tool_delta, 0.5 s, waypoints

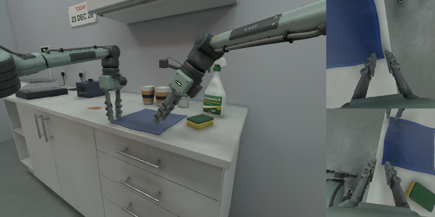R -5 155 473, -49 83 28, 51 1 86, 27. L -201 195 611, -1 100 0, -52 0 -85, 28. Camera 232, 0 27 96, 100 0 0

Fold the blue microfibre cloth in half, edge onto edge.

R498518543499501501500 L500500499500500500500
